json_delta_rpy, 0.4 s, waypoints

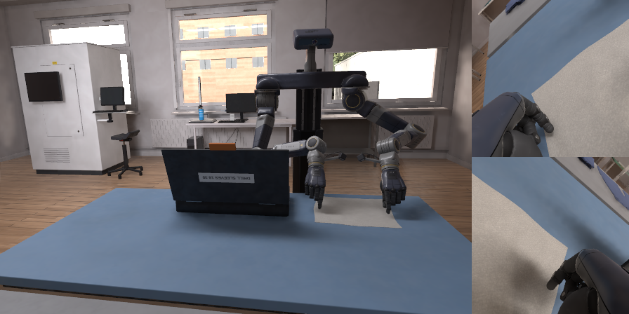R 491 26 22, 0 1 -100, 100 -6 0, 24, tips 15 20 125, 15 73 125, 6 44 74, -10 40 66, -21 39 59. L 511 267 22, 0 0 -100, -100 6 0, 23, tips 15 -20 124, 15 -73 125, 6 -44 74, -10 -40 66, -21 -39 59. Base. Camera 1700 -75 470, -96 -18 -21, -18 98 -3

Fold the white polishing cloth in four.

{"right": {"position": {"x": -0.3, "y": -0.3, "z": -10.7}, "rotation": {"roll": 0.0, "pitch": -0.1, "yaw": 0.0}, "thumb": {"thumb_x": -0.1, "thumb_y": 0.8, "thumb_z": 0.0}, "index": {"index_x": -0.1, "index_y": -0.1, "index_z": 0.0}, "middle": {"middle_x": -0.1, "middle_y": 0.1, "middle_z": 0.1}, "ring": {"ring_x": -0.1, "ring_y": 0.7, "ring_z": -0.9}, "little": {"little_x": 0.3, "little_y": 0.0, "little_z": 0.1}}, "left": {"position": {"x": -0.5, "y": -0.4, "z": -11.5}, "rotation": {"roll": 0.1, "pitch": -0.1, "yaw": -0.1}, "grip": 0.25, "thumb": {"thumb_x": 0.0, "thumb_y": 0.2, "thumb_z": 0.0}, "index": {"index_x": -0.2, "index_y": 0.1, "index_z": -0.3}, "middle": {"middle_x": 0.0, "middle_y": -0.1, "middle_z": 0.0}, "ring": {"ring_x": -0.1, "ring_y": -0.1, "ring_z": 0.8}, "little": {"little_x": 0.3, "little_y": 0.0, "little_z": -0.1}}, "base": {"forward": 0.1, "left": 0.2, "turn_left": 0.0}}
